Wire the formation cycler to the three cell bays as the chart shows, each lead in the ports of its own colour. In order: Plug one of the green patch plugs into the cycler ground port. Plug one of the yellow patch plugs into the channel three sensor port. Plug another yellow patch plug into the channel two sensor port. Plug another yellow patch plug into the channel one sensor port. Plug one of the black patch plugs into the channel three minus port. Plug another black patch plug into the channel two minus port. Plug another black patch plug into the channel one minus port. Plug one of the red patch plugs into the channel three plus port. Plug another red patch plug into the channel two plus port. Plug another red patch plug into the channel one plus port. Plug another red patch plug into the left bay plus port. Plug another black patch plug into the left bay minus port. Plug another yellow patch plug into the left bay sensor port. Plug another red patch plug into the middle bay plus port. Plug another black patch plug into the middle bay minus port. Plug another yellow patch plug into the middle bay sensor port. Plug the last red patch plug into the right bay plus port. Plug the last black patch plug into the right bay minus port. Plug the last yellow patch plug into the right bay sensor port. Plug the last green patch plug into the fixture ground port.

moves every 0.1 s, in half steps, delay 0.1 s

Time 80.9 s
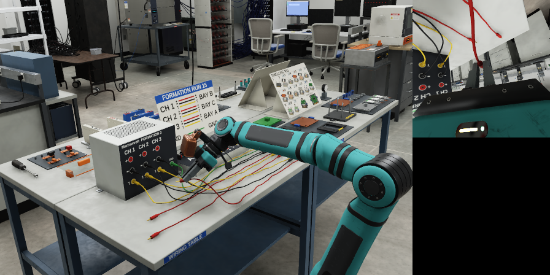C521 R473658581428567483522499402010

R481472618502578500500
R473478619504578500500
R469484619504576500500
R462490616502574502500
R458494615503570501500
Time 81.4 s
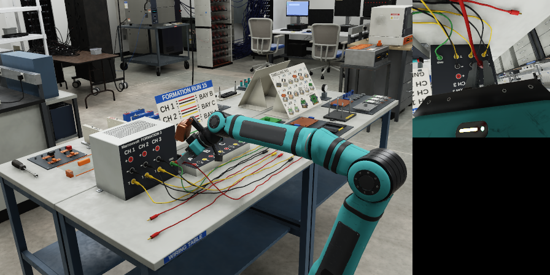C521 R467653608431568527463499407010

R448498621503558501500
R441502624503540501500
R441508612503522500500
R447510590
R462506557
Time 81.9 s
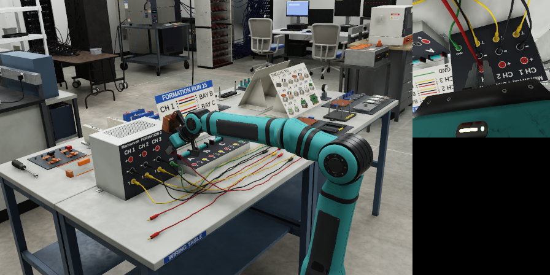C521 R455654634445568549434500425010

R477504531501502501500
hold
hold
hold
hold
R497500503
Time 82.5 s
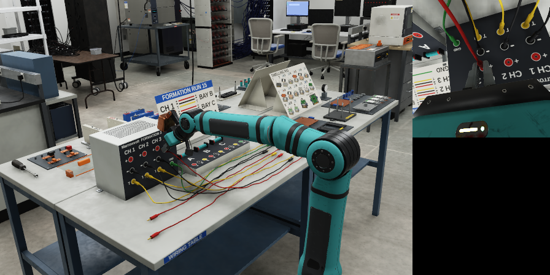C521 R451655640445567550433500426010

R494500505501502501500
R491500508
R493498507
R493498507
R491498508
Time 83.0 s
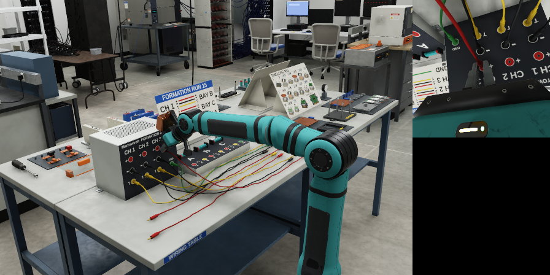C521 R449655641445566551432500426010

R491498508
R491498508
R491498508
R491498508
R490498509
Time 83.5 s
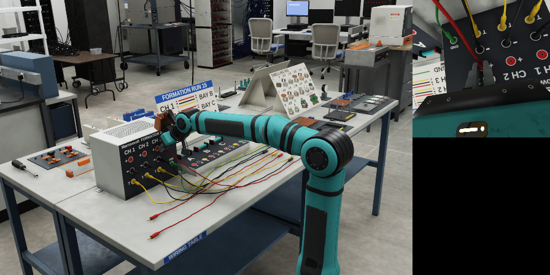C521 R447655644445567550432500426010

R490498509
R488498508
R485498511
R487498512
hold
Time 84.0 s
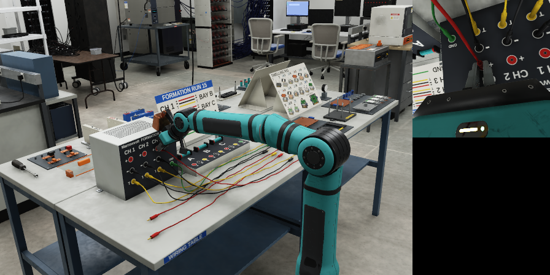C521 R445655645445567550432500427010

R496498504
R499498501
R503498497
hold
hold
R503496497500500500510
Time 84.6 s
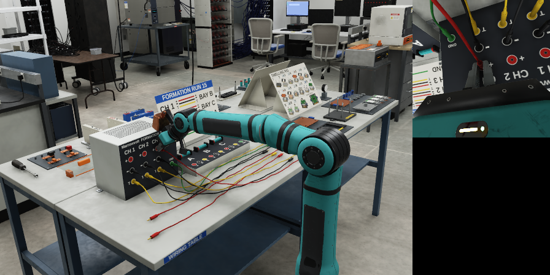C521 R445656645445566551432500426010

hold
hold
hold
hold
R505494493
R509488489
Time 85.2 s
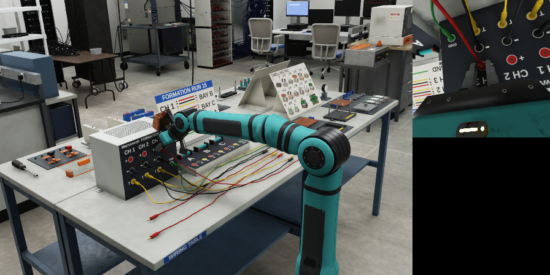C521 R446655645445566551432500426020

R520478465
R533466435500498500500
R538466400500484500500
R534476374500462500500
R525492367500442500500
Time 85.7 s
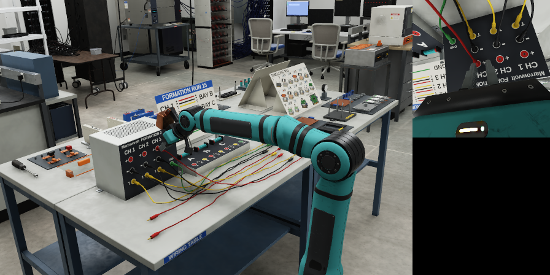C521 R451650632442566548436500423020

R515504368500430500500
R510514372500424500500
R507522370498422501500
R505528372498422501500
R504534371498422500500
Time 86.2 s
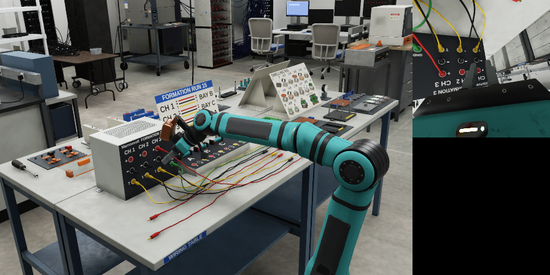C521 R454653602426567512485501401020

R501542373498422500500
R500548376498422500500
R500554383498422500500
R499560390498420499500
R499570398498424499500
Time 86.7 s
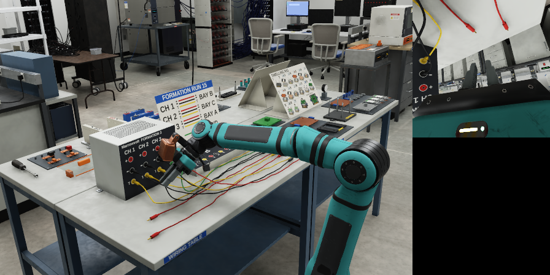C521 R454663575433567468543501410020

R498582405498430499500
R501588421498446499500
R501588442499468499500
R501570466499486499500
R501544486
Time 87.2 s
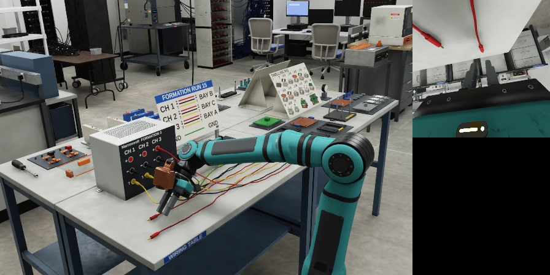C521 R454682557452567444576501435020

R502520496
R502506499
hold
hold
hold
R496500493
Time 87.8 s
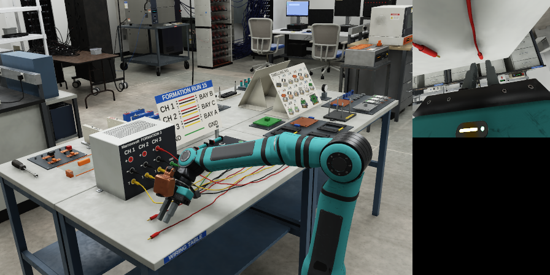C521 R454687556453567443577500436020

R489504483
R477512469
R471522465
R472534466
R482538476
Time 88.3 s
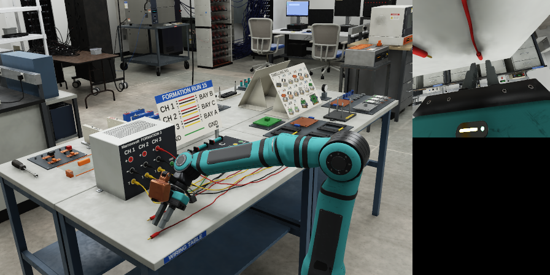C521 R450689551453567443577500436020

R491532486
R498518494
R502508499
R502500499498500501480
hold
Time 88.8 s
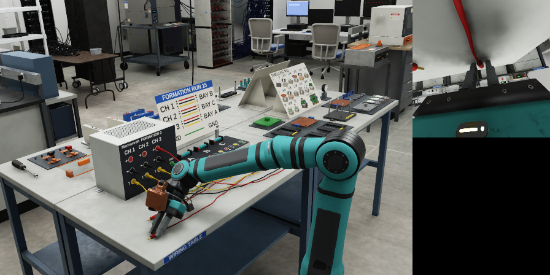C521 R447695548453567443577500436020

R502498499500500500500
hold
hold
R503490500
R503476500
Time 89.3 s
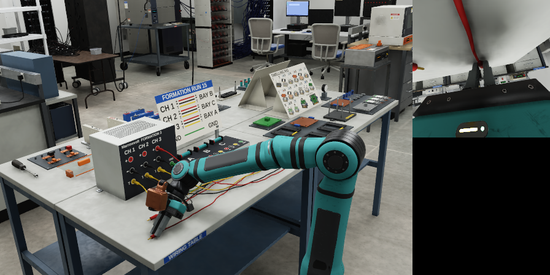C521 R447695548453567443577500436010

R504442507
R504412517500502500500
R509386539500510500500
R515380558500522500500
R519390571500542500500
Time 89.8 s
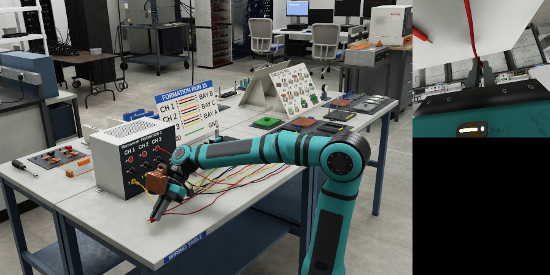C521 R448679553451567444575500433010

R521410576501558501500
R519430579501570501500
R518440582502574501500
R514452588502576501500
R511458591502578501500
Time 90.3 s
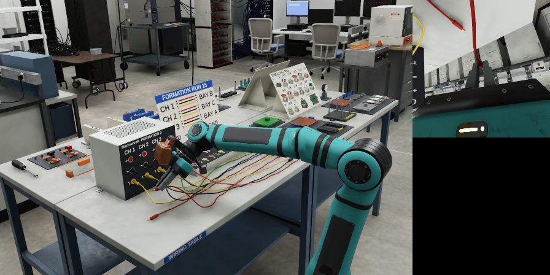C521 R452661571431567473536499407010

R507466595502578501500
R501472598502578500500
R495478600502578500500
R491484599502576502500
R484488596502574502500
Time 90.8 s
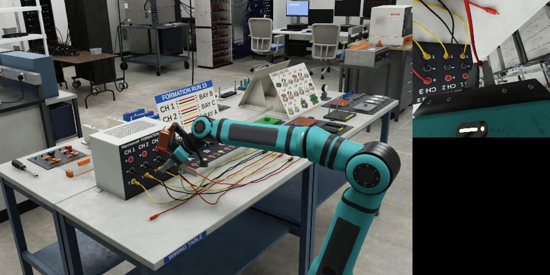C521 R453654593428568516477499403010

R476492597502572501500
R465500606502560499500
R456504617503546501500
R450510607503528501500
R453510586
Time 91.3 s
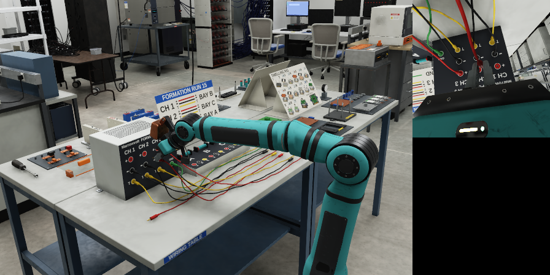C521 R447653614442567546438499422011

R465506554
R478504530
R491502511
hold
hold
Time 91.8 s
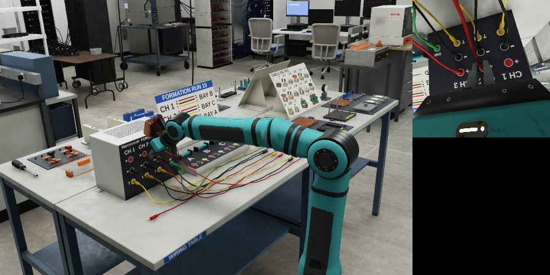C521 R439655627445567550433500426011

hold
R499498501
R494498505500502500500
R491498508
R491498508
R491498508
R491498508
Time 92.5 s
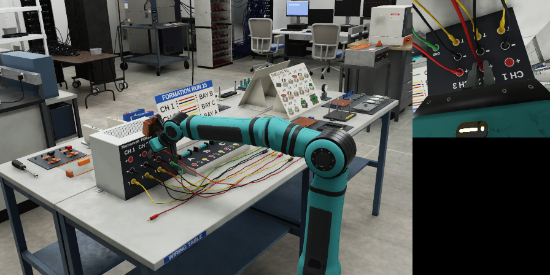C521 R438655628445567550433500426011

R491498508
R491496508
R493496507
R491496508
R490496509
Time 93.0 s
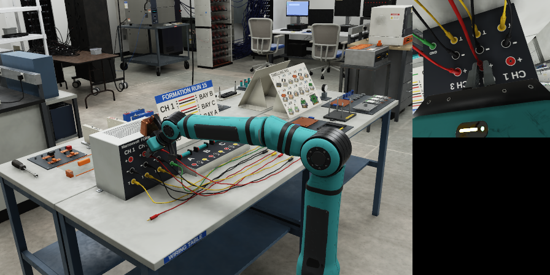C521 R436655630445567550432500426011

R488498511
R490498509
R488498511
R487498512
hold
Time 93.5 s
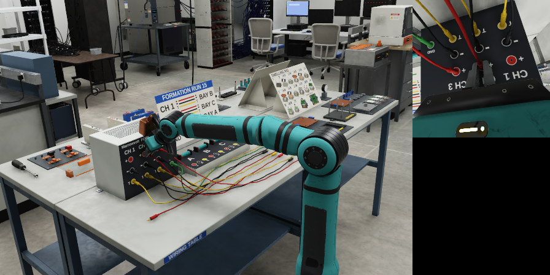C521 R434655632446568550432500426010

hold
R497498503
R500496500
R503496497
hold
R503496497
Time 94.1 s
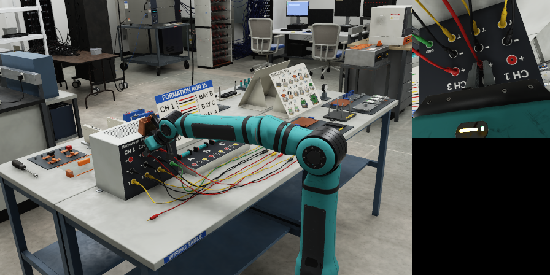C521 R433656632445567550433500426010

hold
hold
R503496497500500500510
R503496497500500500509
hold
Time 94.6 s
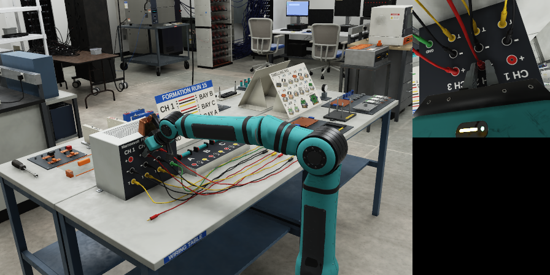C521 R434655632445567550433500426020

hold
R503498497
R507492493
R516484482
R533470456500496500500
R547466433500486500500
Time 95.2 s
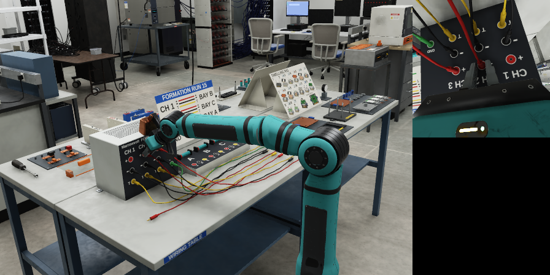C521 R435654631445567550433500426019

R547474420500468500500
R540494424500450500500
R527510431500436500500
R523518435500430500500
R518524435500428500500
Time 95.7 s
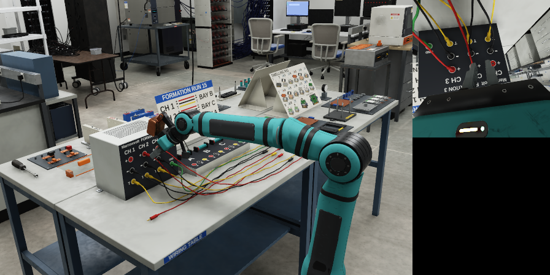C521 R444651615434567534455500411019

R517532432498424501500
R517540430498420500500
R515550429498418500500
R514556434498418500500
R511562439498418500500
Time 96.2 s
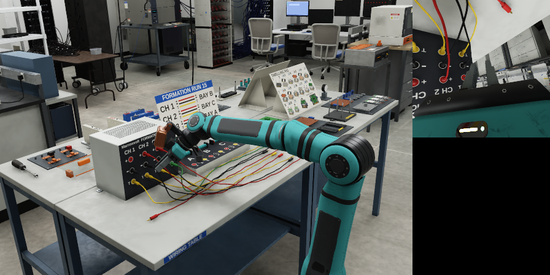C521 R447659600426567492512501401019

R510568443498420500500
R510578446498422499500
R509584455497434501500
R507586466497456500500
R506574478498478499500
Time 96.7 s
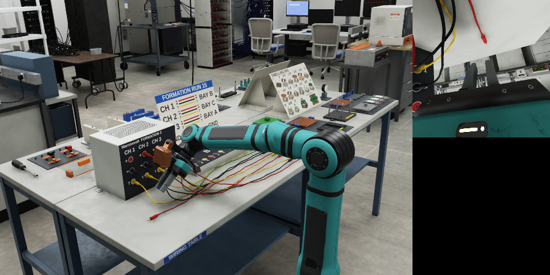C521 R449675587444567452566501425019

R504552487
R503526494
hold
hold
hold
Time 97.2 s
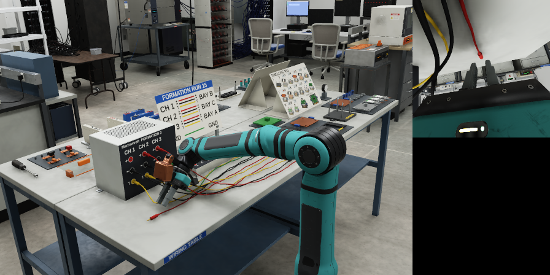C521 R450686584449567446573500431019

R496500493
R488504484
R477514472
R471522467500498500500
R474532470
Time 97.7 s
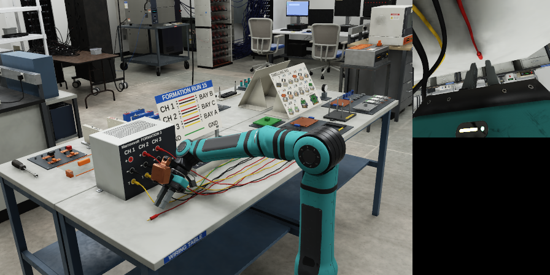C521 R448688582449567446573500431019

R481538477
R492532488
R497520494
hold
R501500499500500500480
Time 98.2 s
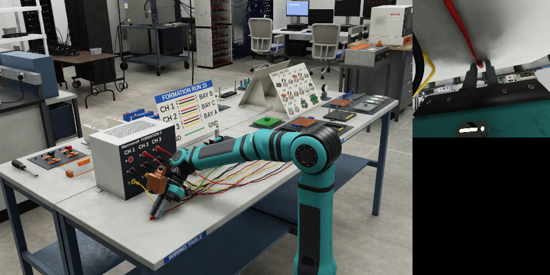C521 R444695578450567445573500432019

hold
hold
hold
hold
R501490499
R500476500
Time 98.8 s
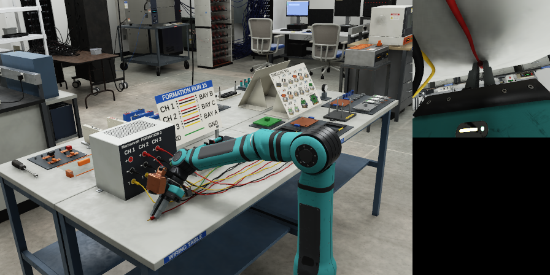C521 R444695578450567445573500432010

R501440504
R502408509500502500500
R505380517500514500500
R506370524500530500500
R510384527500550503500
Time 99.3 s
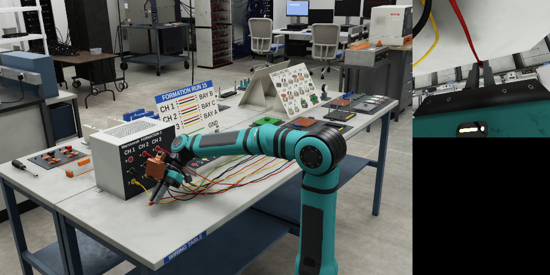C521 R444678580447567448570499429010

R510406528500566503500
R508428529500576503500
R504440531502578501500
R497452534502580501500
R495462536502580501500
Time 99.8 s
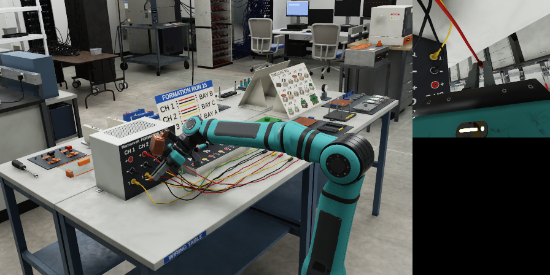C521 R445660586429567477531499405010

R489472539502578500500
R488478537502572500500
R482484537502568500500
R478488536502564502500
R472492539502562501500
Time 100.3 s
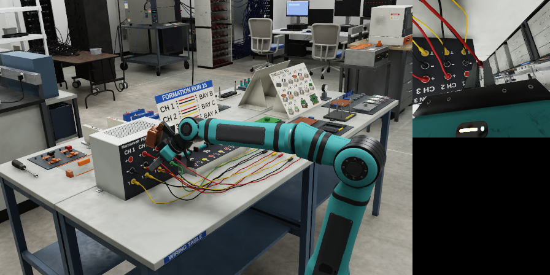C521 R442654596430568523468499405010

R458496553503560501500
R448502569503556501500
R441508575503538501500
R445512567
R462508545
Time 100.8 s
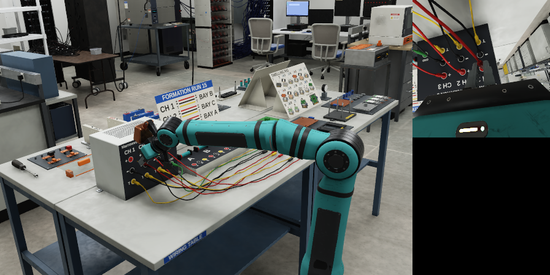C521 R431654609444567549434500425010

R480504523
R494498508500500500500
hold
R500500500
hold
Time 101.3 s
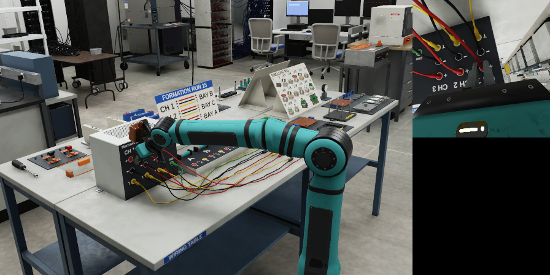C521 R427655614445567550433500426010

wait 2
R499498501
R494498505
R491498508
R492498509
R494498508501500501500
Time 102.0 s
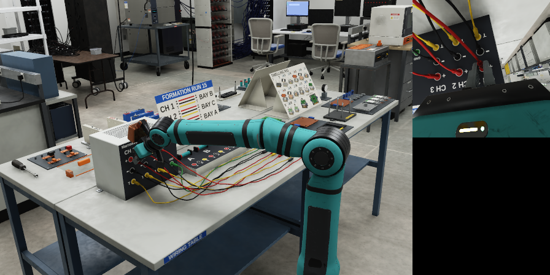C521 R426655615445567550433500426010

R493498507
R491498508
R491498508
R491498508
R491498508
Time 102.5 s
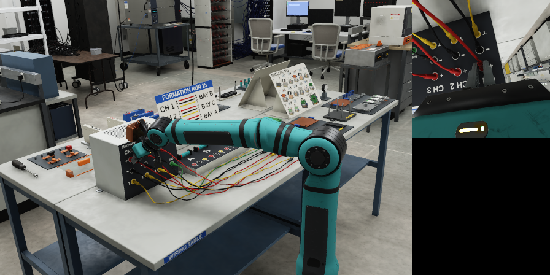C521 R424656617445567550433500426010

R490498509
R488498511
R488498511
R487498512
hold
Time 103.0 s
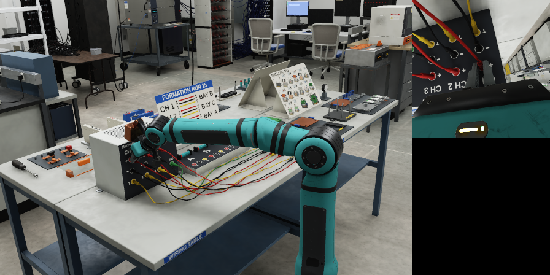C521 R422655619445567550433500426010

hold
R497498503
R501498499
R504498496
hold
hold
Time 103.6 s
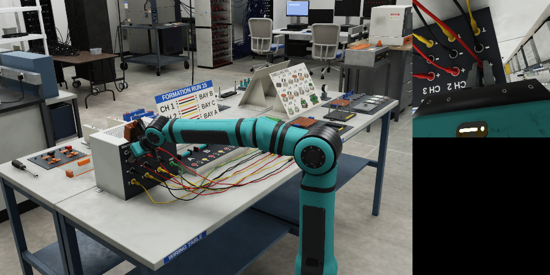C521 R422656619445567550433500426010

R504496496500500500510
R504496496500500500509
hold
R501498499
R501498499
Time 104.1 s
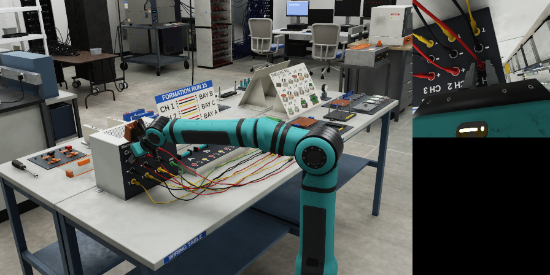C521 R422655619445566550433500426019

R506492495
R516482488
R535456476
R558434469
R592418477500502500500
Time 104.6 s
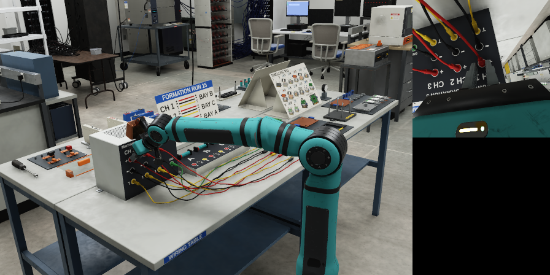C521 R426651616444566550433500426019

R618420497500506500500
R638434524500514500500
R645452543500524500500
R647468558499530499500
R648478565499532499500
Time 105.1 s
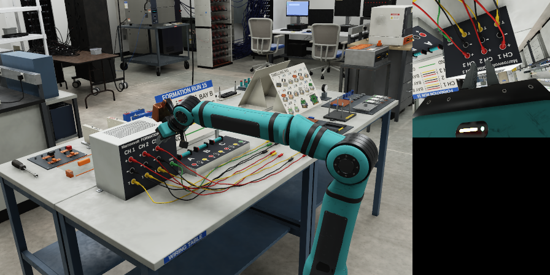C521 R454636619449566555426500432019

R649486570498532499500
R650492571500532500500
R649498573501530498500
R647502574501528498500
R648506576501526498500
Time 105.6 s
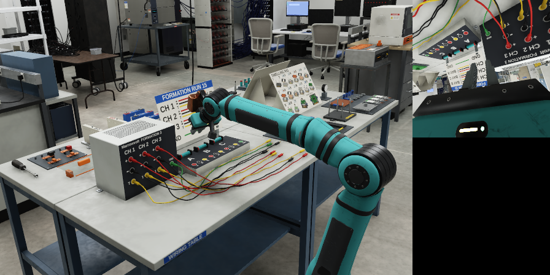C521 R484634633462567564414499449019

R647508577501526498500
R647510577501526498500
R645512578501526498500
R646514578501526498500
R646518578501526498500
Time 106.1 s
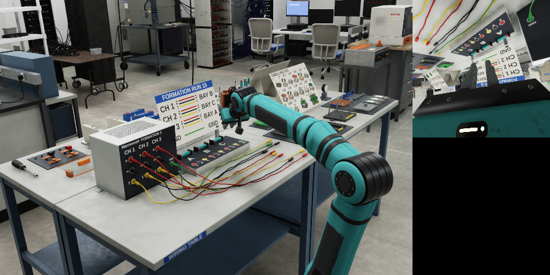C521 R516636650475567570406499467019

R647520578501526498500
R647522578501526498500
R642524576500528498500
R637528571500526498500
R618530562500522498500
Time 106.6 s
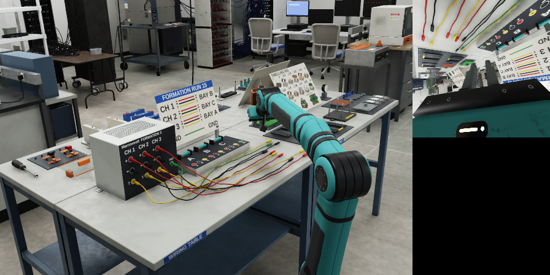C521 R551642669490567573401499487019

R593526549502516498500
R558522531
R531514514
R514508505
hold
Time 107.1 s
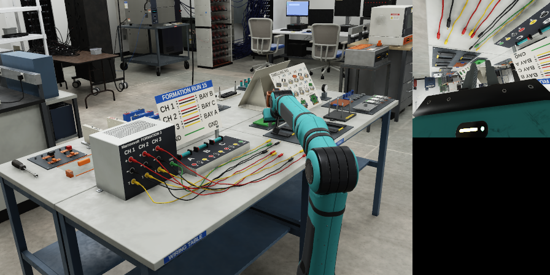C521 R567647678497567574400500496019

hold
hold
R508502502
R520510507
R545528522500506500500
R573546535500514500500
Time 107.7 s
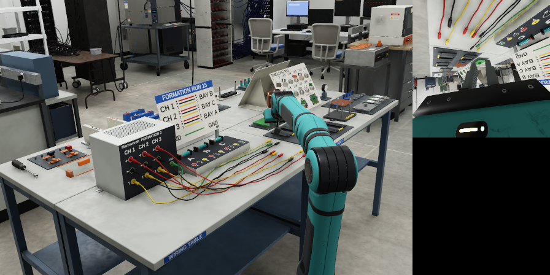C521 R568647678497567574400500496019

R596566547500530500500
R608576553500546500500
R606586552500560500500
R598588547500568500500
R584586537502572498500
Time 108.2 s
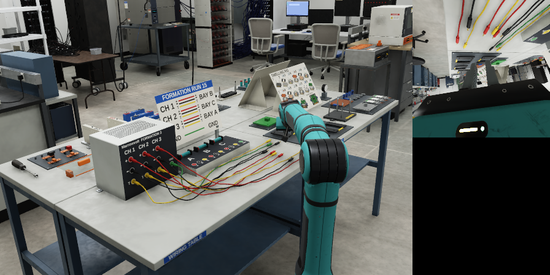C521 R589663689515567572402499521019

R569584530501570497500
R551580520501556497500
R533572513501540497500
R518552504
R507530499
